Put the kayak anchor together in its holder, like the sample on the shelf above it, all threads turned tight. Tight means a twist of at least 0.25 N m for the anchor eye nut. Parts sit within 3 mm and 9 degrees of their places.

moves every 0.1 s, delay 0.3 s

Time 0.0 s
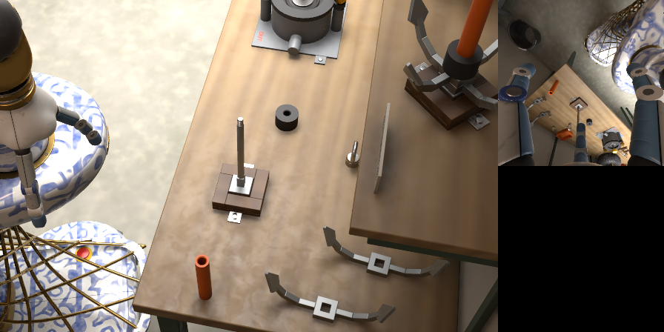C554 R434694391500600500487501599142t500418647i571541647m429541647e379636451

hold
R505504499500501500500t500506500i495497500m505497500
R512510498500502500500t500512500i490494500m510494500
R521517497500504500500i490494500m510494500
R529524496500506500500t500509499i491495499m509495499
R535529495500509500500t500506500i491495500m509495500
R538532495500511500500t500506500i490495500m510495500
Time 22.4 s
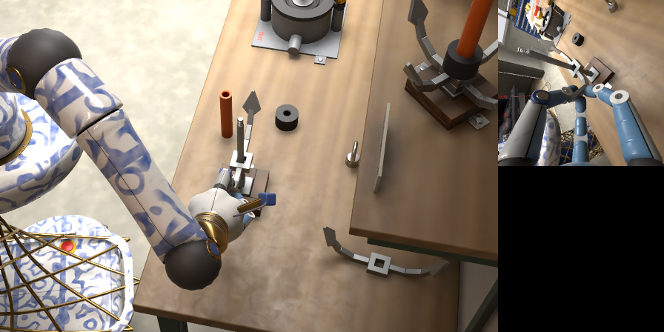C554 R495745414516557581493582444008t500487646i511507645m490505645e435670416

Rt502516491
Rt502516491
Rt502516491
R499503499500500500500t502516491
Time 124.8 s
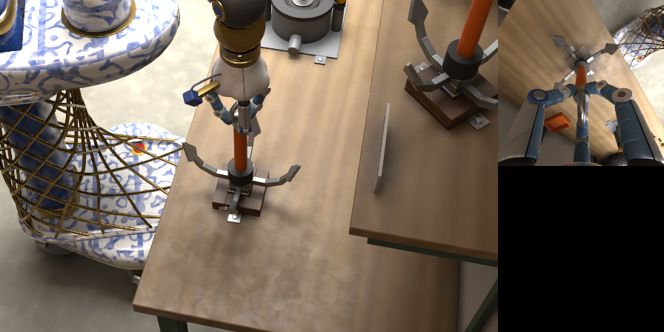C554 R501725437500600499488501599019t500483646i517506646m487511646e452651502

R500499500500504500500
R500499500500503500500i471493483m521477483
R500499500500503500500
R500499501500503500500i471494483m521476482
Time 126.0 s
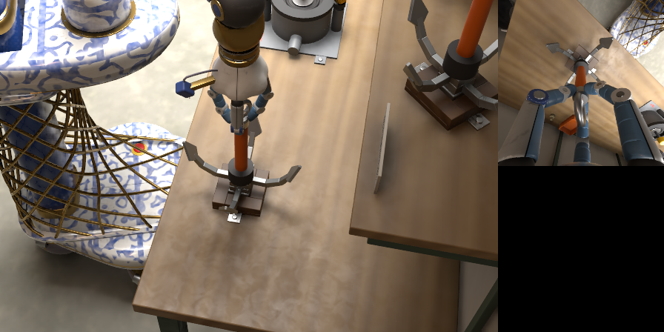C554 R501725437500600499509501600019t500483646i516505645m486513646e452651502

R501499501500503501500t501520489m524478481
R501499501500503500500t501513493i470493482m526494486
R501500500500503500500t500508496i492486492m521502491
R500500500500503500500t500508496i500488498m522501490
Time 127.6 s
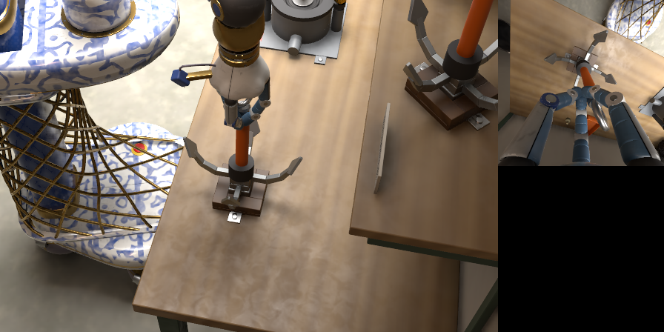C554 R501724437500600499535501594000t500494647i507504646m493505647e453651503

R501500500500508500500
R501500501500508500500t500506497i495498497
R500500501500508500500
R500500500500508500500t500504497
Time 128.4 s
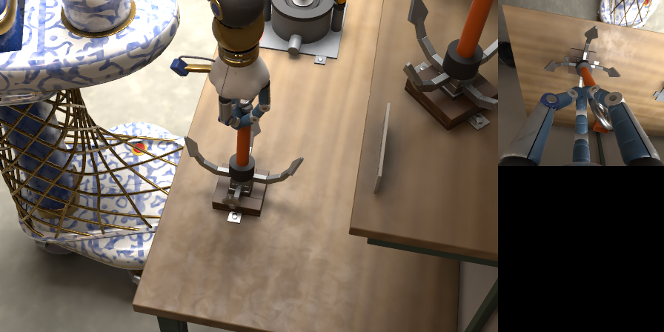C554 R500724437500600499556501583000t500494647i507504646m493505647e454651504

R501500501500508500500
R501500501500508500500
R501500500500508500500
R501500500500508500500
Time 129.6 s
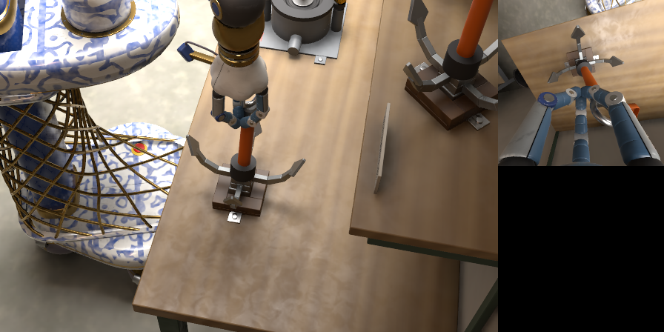C554 R500724437500600499582500557000t500493647i507503646m493504646e455651505

R501500501500508500500
R501500501500509500500
R501500500500508500500
hold
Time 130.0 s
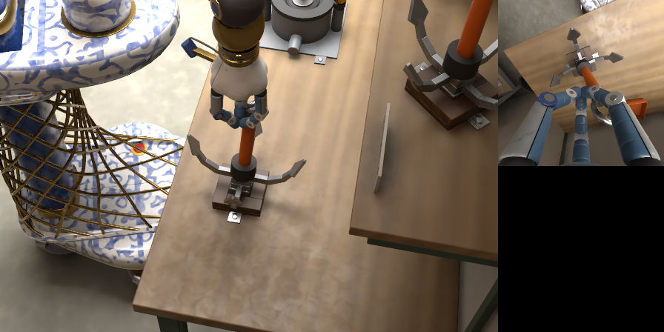C554 R500724437500600499589500545000t500493647i507503646m493504646e456651505

hold
hold
Rt500501498i500502499m502499498
Rt500491500i507506501m495503500
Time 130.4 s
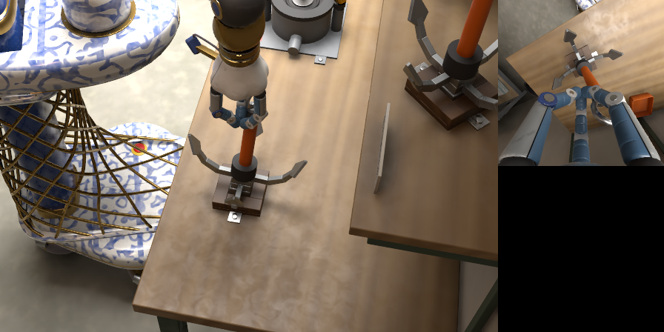C554 R501724437500600499592500539000t500493647i507504646m493504646e456651505

Rt500482500i514510501m487507500
Rt500481501i515511502m486508501
Rt500487500i514510501
Rt500495500i509507501
Ri506505500
Ri502503500
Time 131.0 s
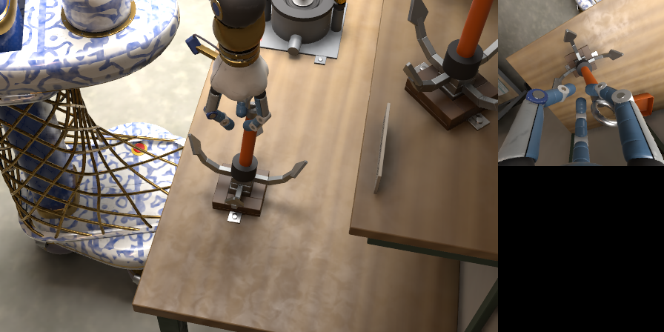C554 R501724437500600499592500539028t500476647i519511646m482510646e456651505

Rt500501500i499499500
Ri497497500
Ri496497500
Rt500501500
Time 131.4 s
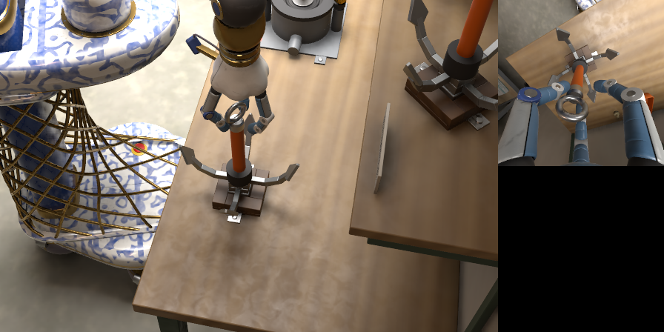C554 R501724437500600499592500539039t500473647i526516647m479512647e456651505

Rt500501500
Ri499499500
hold
hold
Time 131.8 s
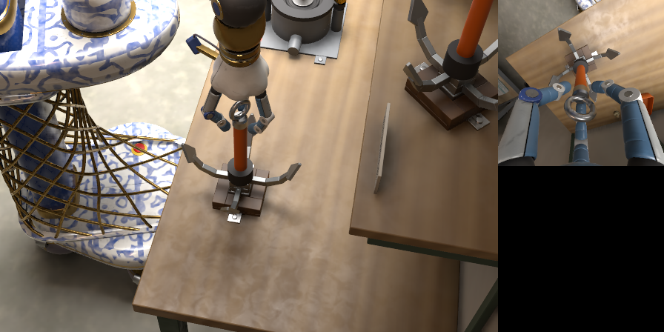C554 R501724437500600499592500539035t500474647i523513647m479512647e456651505

Rt500499500i501500500m498501500
hold
R500500501500496500500
R500500501500477500500
R500500500500459500500
R500500499500451500500
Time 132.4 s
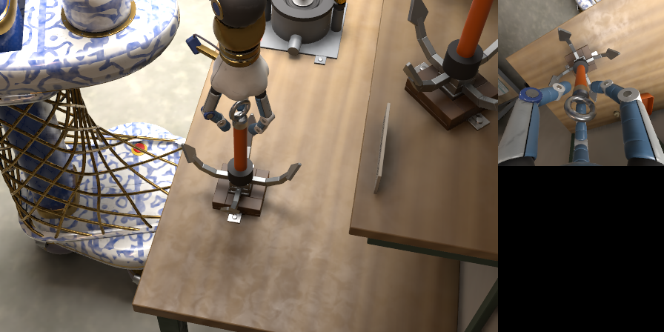C554 R501724437500600499591500541036t500474647i523513647m477513647e456651505

R500500500500449501500
R500500501500449501500
R499500500500449500500t500504500i497499500m504498500
R499500500500449500500t500505500i495498500m505497500
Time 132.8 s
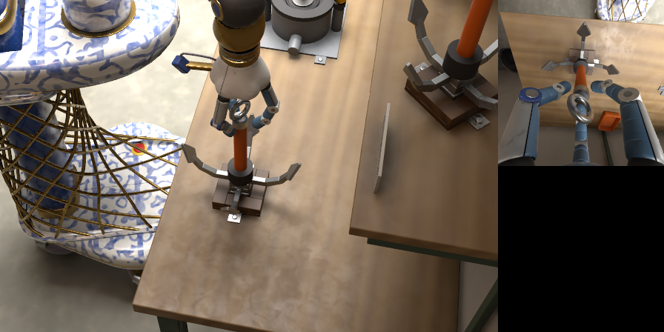C554 R501724437500600499545501589037t500474647i523513647m477513647e454651503

R500500500500454500500t500505500
R501500500500473500500t500505500i495497500m505497500
R500500500500491500500t500505500i495497500m505497500
Rt500505500m505497500
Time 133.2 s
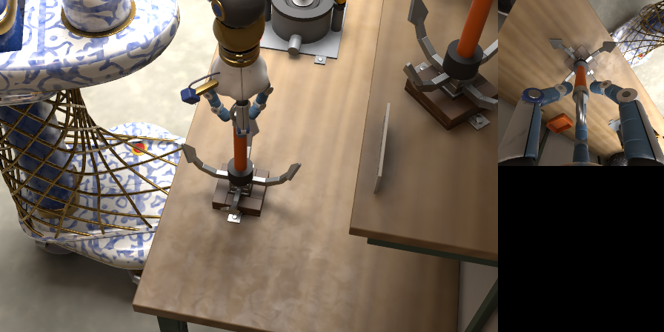C554 R501725437500600499473501596028t500478647i519511647m481511647e451651501

Rt500500499i500499500
Rt500508496i490494495m510494494
Rt500516492i481489488m520489488
Rt500520490i475486484m524486484
hold
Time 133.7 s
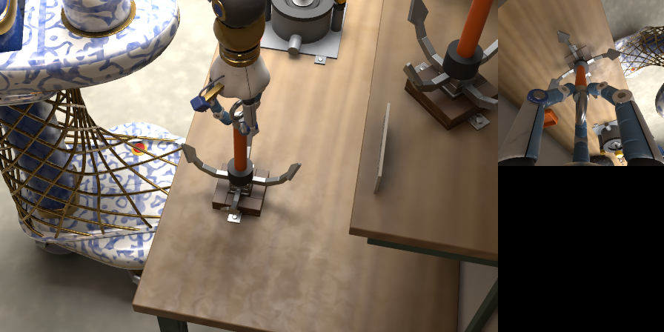C554 R501725437500600499466501594022t500481647i517510647m484509648e451651501

Rt500519490m523486484
Ri476486484m524486483
R500500500500501500500t500520490
R500499500500504500500t500520489i475486483m524485483
R500499500500507500500i474486483m525485483
R500499500500508500500t500521488i473486482m525484482
R500499500500508500500
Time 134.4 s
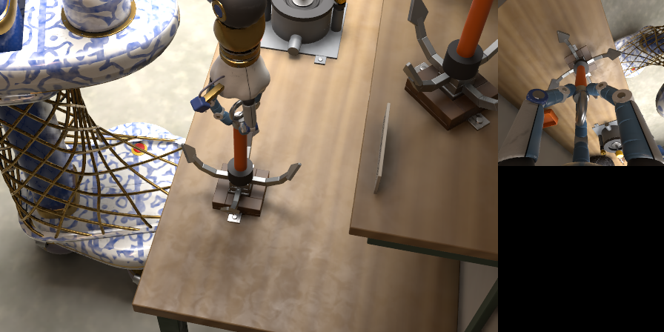C554 R501725437500600499467501594019t500483646i516509646m486509646e451651501

R500499500500508500500
R499499501500508500500
R499499501500509500500i471487482m524481482
R499499500500508500500
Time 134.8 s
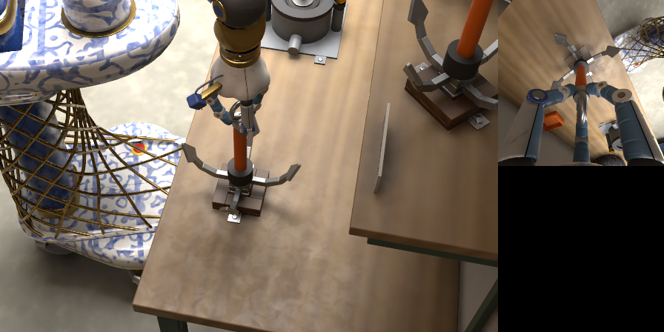C554 R501725437500600499478501598019t500483646i517508646m487510646e451651501

R500499500500506500500i470489481m522480482
R500499500500504500500
R499499500500504499500i469491481
R499499500500504499500m520479482
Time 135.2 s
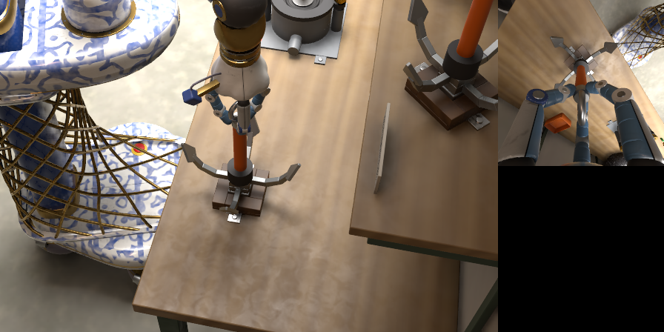C554 R501725437500600499489501599019t500483646i518506647m488511646e452651502

R499499500500503500500
R500499500500503500500i468492480m520478482
R500499501500504500500
R500499501500504500500t501521488m520477482
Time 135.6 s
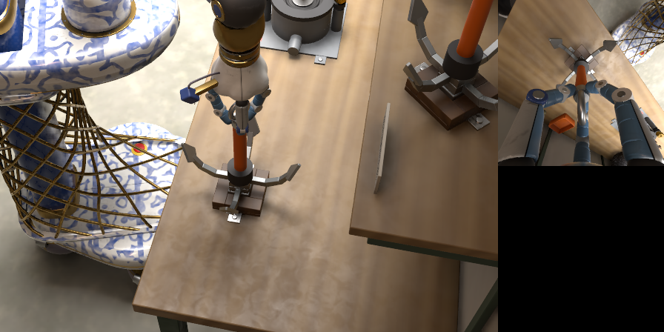C554 R501725437500600499493501600019t500483646i518506647m488511646e452651502

R499499500500503500500
R500499500500503500500t501521489i468493481m520476482
R500499500500504500500t501521489m522475481
R501499500500504500500t501521489i470494483
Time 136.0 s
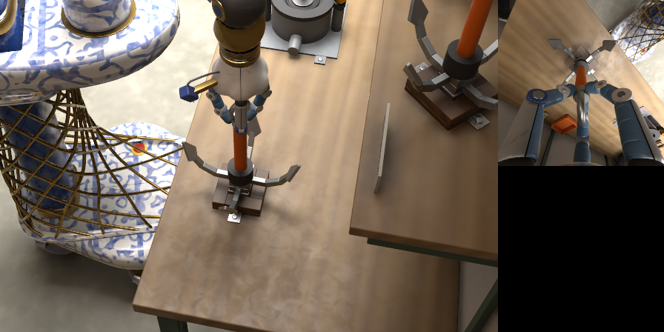C554 R501725437500600499497501600019t500483646i516506646m487511646e452651502

R501499500500506500500t501521488i471495483m522474480
R501499500500507500500
R500499500500506500500t501521488i470496483m521473480
R500499500500504500500
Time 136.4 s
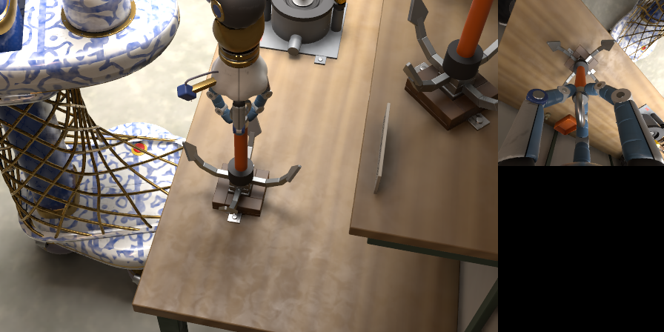C554 R501725437500600499501501600019t500483646i515506645m485512647e452651502

R500500500500504500500t501522488i474492483m521472480
R500500500500504500500t501522488i477488484
R500499500500503500500t501522488i484481487m523480481
R499499501500503500500t500516492i497480494m517503493
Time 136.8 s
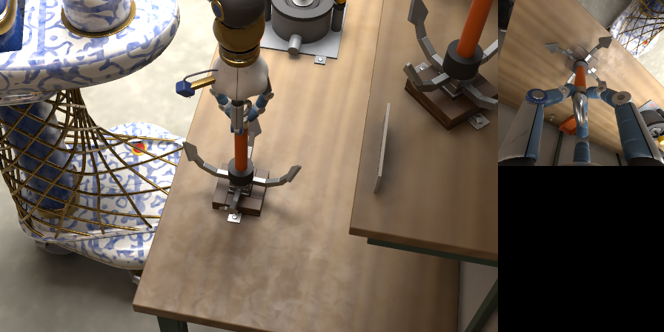C554 R501725437500600499509501600019t500482646i511512645m485511647e452651502

R499499500500506500500t500507497i508493504m509507499
R499499500500508500500t500505498i509496505m506508501
R499500500500508500500t500505498i507495503m507506500
R499500500500508500500t500506498i501495501
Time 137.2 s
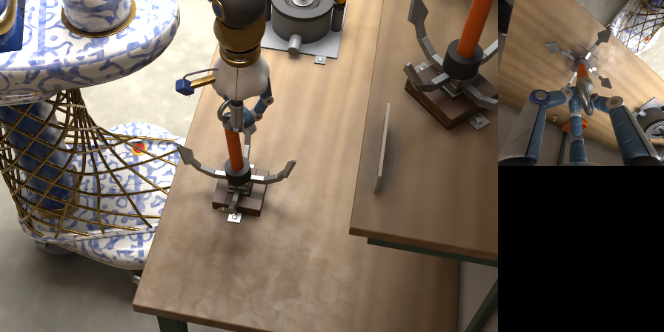C554 R501725437501600499515501599003t500489643i495506636m492494639e452651503

R500500500500508500500i499495499m508503499
R500500500500508500500t500499502i508501505m497509505
R500500500500508500500t500501502i505499505m499507505
R499500499500508500500m500506504
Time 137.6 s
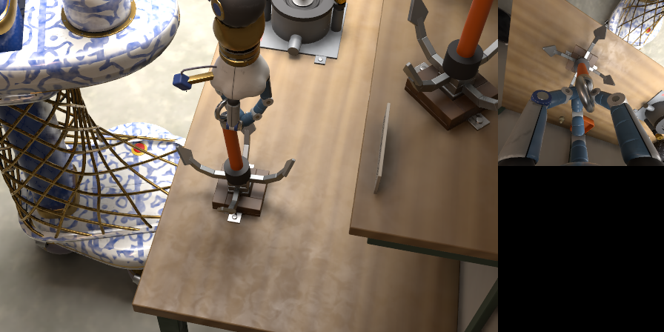C554 R501725437500600499527501596000t500490644i502505641m492498641e453651503

R499500499500508500500t500503501i501497502m502501502
R499500500500508500500t500505500i498496500m504498500
R500500500500508500500i497495500m504498500
R500500500500508500500t500502500i499497500
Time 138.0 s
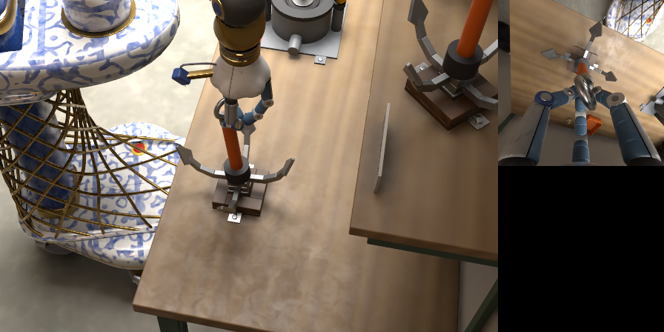C554 R501725437500600499538501592003t500491646i506507646m491505646e453651503

R500500500500508500500t500509494i490491492m512493492
R500500500500508500500t500515490i482487485m520489485
R500500500500507500500t500510494i488490491m514492491
R499499499500507500500t500510495i488491492
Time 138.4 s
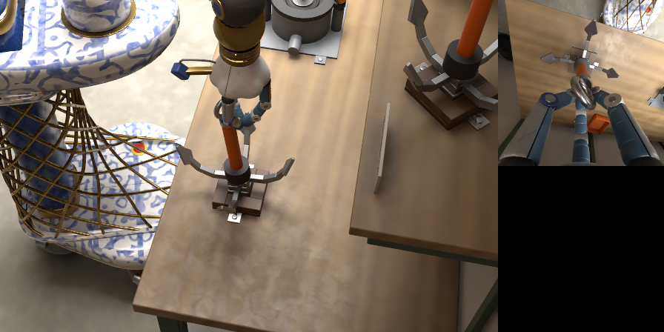C554 R501725437500600499548501588000t500493647i506506648m492505648e454651504

R499499499500508500500
R500500500501508500500
R500500500501508500500
R500500500500508500500
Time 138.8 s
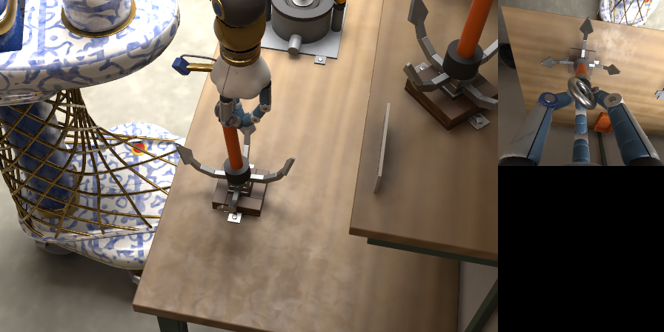C554 R501725437500600499558501582000t500494646i505505646m493504646e454651504

R500499500500508500500
R500499501500508500500
R500500501500508500500
R500500501500508500500t500511494i487490491m515492491
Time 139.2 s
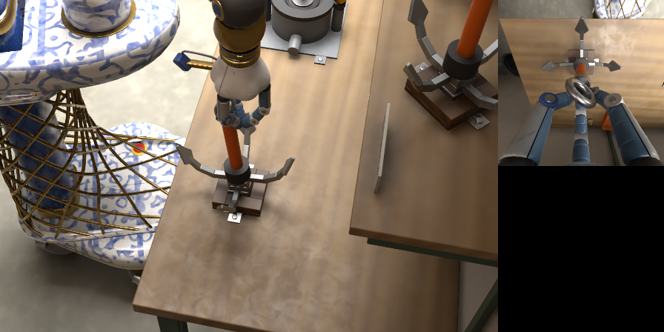C554 R501725437500600499569501573000t500494646i505505646m493504647e455651504

R499500500500508500500t500513492i484489488m517490488
R499500500500508500500t500516491i482487486m520489486
R499500500500508500500t500518489i479486483m522488483
R500500501500508500500t500519488i477485481m525486481
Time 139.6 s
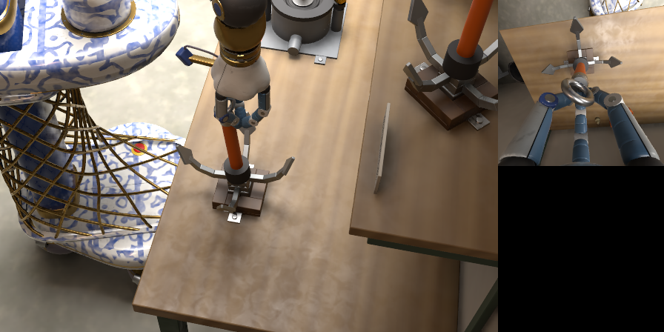C554 R501725437500600499576501565000t500494646i505505646m493503647e455651504

R500500501500508500500t500521486i475483478m527485478
R500499501500508500500t500515491i482487486m520489486
R500499501500508500500t500508495i490492493m512494492
R500500501500509500500t500501499i498498499m503499498
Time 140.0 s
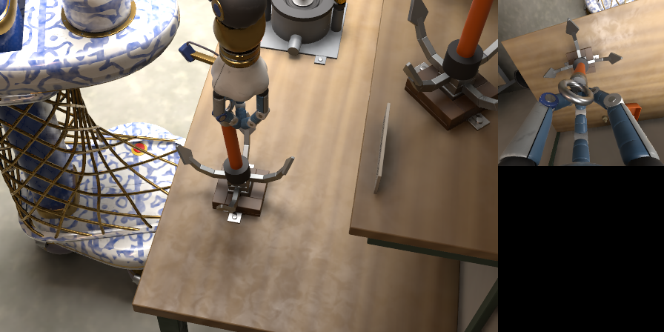C554 R501725437500600499583501555000t500495646i504505646m494503646e456651504

R500500501500509500500i498498498m503500498
R500500501500508500500i498498498
R499500501500508499500t500506496i492494494m509496494
R499500501500507499500t500514491i482489487m519490487
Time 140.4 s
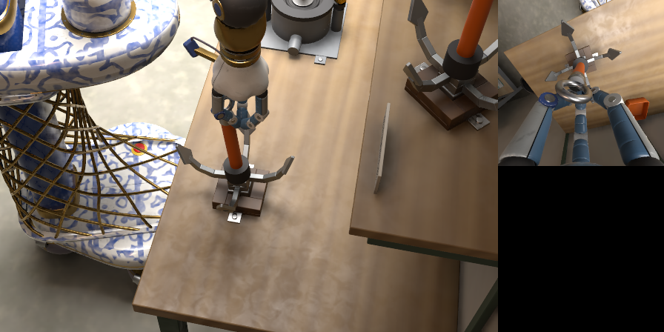C554 R501725437500600499590501544000t500494646i505505646m493504647e456651505

R499500501500504500500t500520486i475484478m526486478
Rt500516489i479487483m522488483
Rt500509494i487491490m515493490
Rt500503498i496496497m506498497
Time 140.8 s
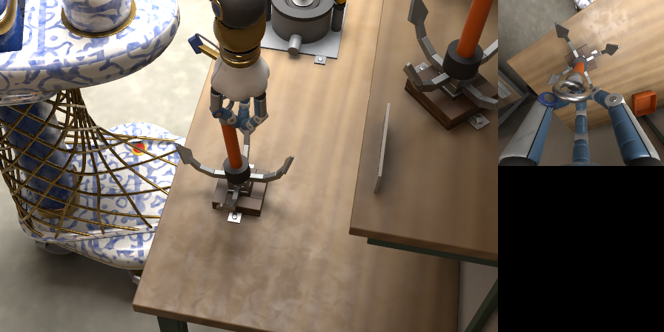C554 R501725437500600499594500534000t500495645i505505646m493504646e456651505

Rt500499500i500498499m502501499
Rt500493500i505501500m497504500
Rt500484501i513506501m489508501
Rt500479501i517508501m484510501
Rt500479503
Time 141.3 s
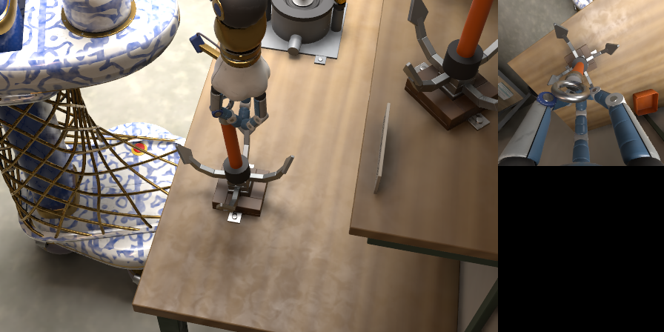C554 R501725437500600499595500533000t500494645i506506645m492505646e457651505

Rt500483503m492504501
Rt500488503
Ri501500500m500499500
Rt500498501
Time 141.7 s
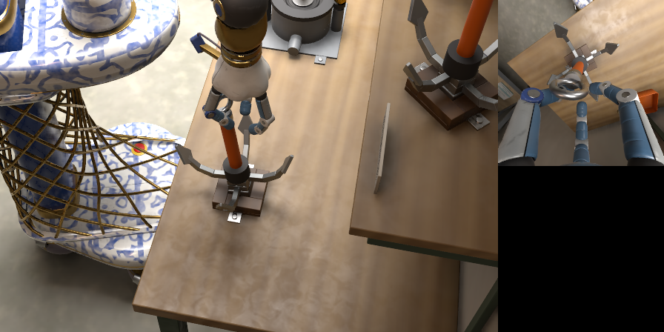C554 R501725437500600499594500533035t500475645i522513646m478514647e457651505

Rt500501500
Rt500503500i499499500
Rt500505500
Rt500507500i499499500m501499500
Rt500506499
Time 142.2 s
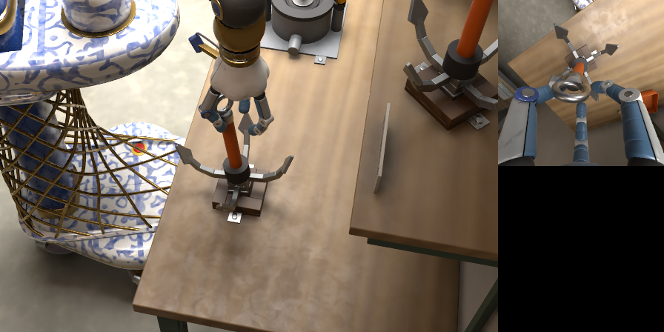C554 R501725437500600499594500533041t500468647i523514647m477514647e456651505

Rt500503499
hold
hold
hold
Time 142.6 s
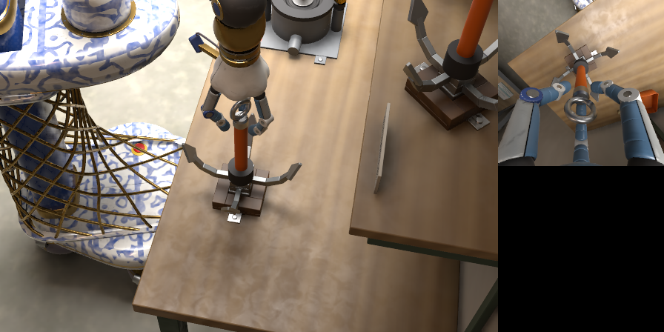C554 R501725437500600499594500533035t500474647i522513646m478513647e456651505

hold
hold
Rt500498500i501500500m499500500
hold
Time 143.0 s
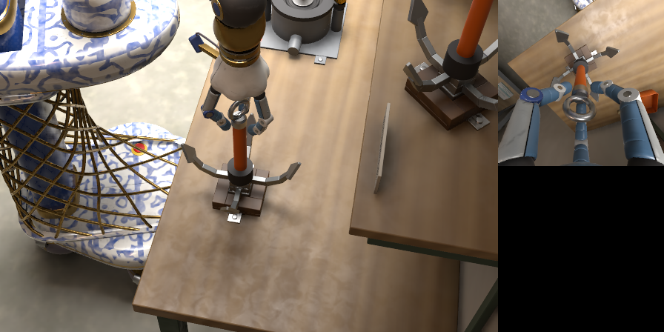C554 R501725437500600499594500533034t500475646i522513646m478513647e456651505

R500500500500497500500
R500500500500478500500
R500499500500458500500
R499499500500449500500
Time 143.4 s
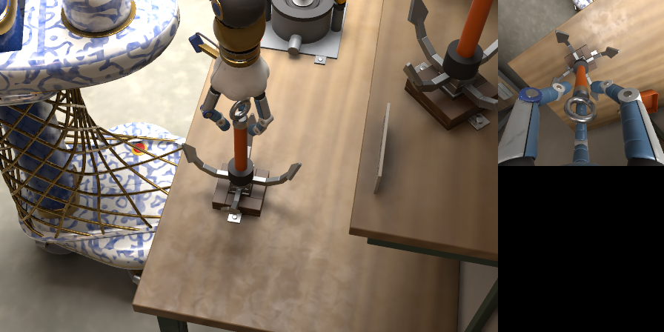C554 R501725437500600499594500533036t500474646i522513646m478513647e456651505

R499500500500448501500
R500500501500447501500
R500499500500447500500t500503500i498499500m503498500
R500499500500447500500t500505500i496498500m505497500
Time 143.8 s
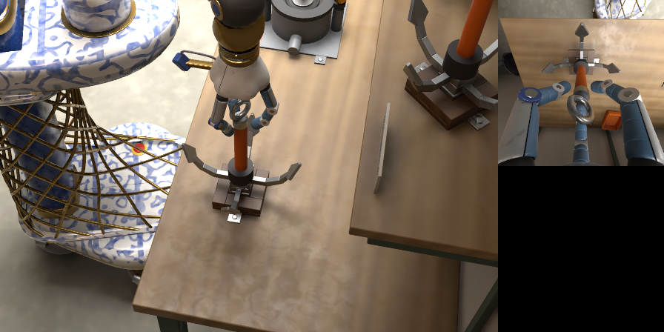C554 R501725437500600499558501581036t500474647i523513646m477513647e454651504

R500500500500451500500
R500500500500469500500t500505500i496498500m505497500
R500500500500489500500t500505500i496498500m505497500
Rt500505500i496498500m505497500
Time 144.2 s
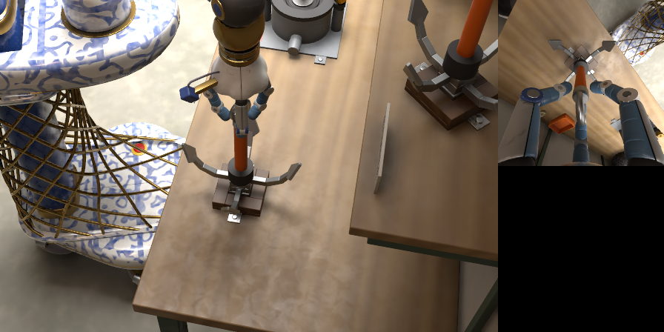C554 R501724437500600499475501597029t500478647i520511647m481511647e451651501

Rt500501500i496498500m501500499
Rt500501500i499499500m503498499
Rt500508496i491495495m511494494
Rt500514494i484491491m519489490
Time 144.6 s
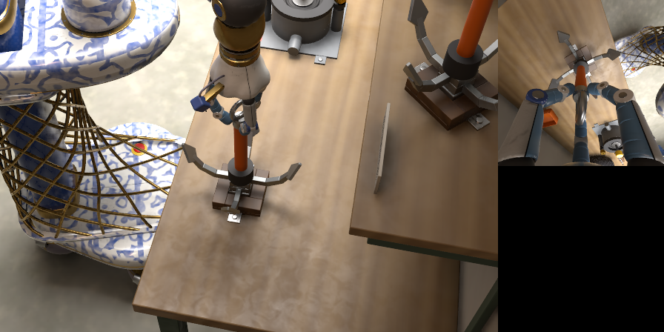C554 R501724437500600499466501594023t500480647i517510647m483510647e451651501

R499500499i485492491
Ri486492492
hold
Rt500513494i485491492m518489490
Rt500514493i483490490m520488488
Rt500521488i475486483m527483481
Rm528483480
Rt500521488i474485482
Rt500519490i477487485m525484483
Rt500521488i474485482m528482480
hold
R499500500500502500500
R499500500500505500500
R500499500500507500500
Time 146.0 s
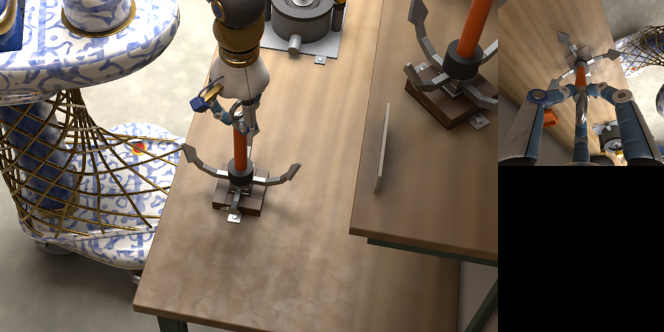C554 R501725437500600499466501594019t500483646i515509646m485509647e450651501

R500500500500508500500
R500500500500508500500
R499499500500508500500
R499500500500509500500i472488482m525480480
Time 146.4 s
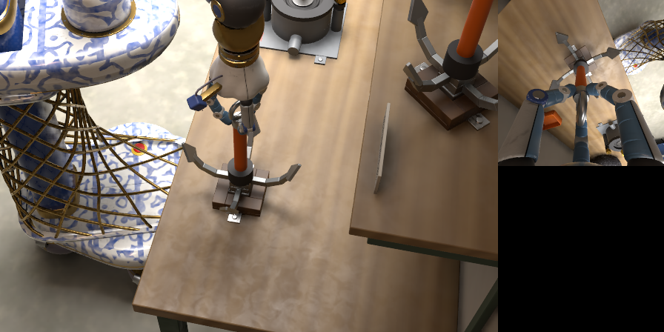C554 R501725437500600499473501596019t500483646i516508646m486510647e451651501

R500500500500509500500
R500499500500508500500
R500499500500508500500i470490482m523478481
R499500500500508500500
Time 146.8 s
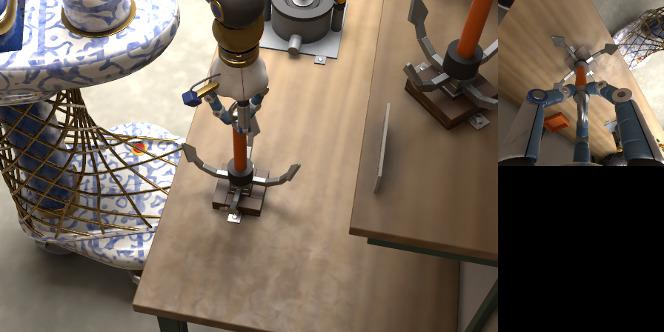C554 R501725437500600499485501599019t500483646i517507646m487511646e451651501

R499500500500506500500
R499499500500504501500i469492481m522476481
R500499500500503500500i471493482m523475480
R500499500500503500500i472494483
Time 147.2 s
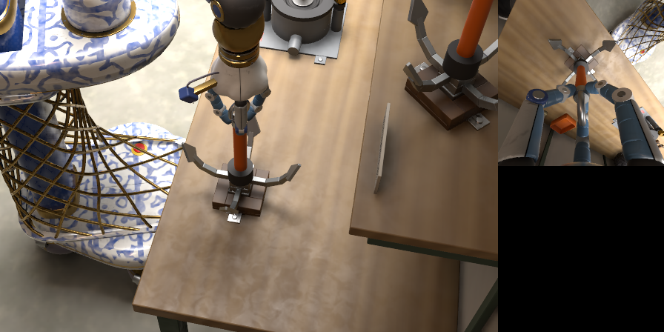C554 R501725437500600499497501600019t500483646i516505646m487512647e451651502

R500499500500503500500
R500499500500504500500i472495483m523474479
R500499500499506500500
R500499500499507500500i471496483m523472479
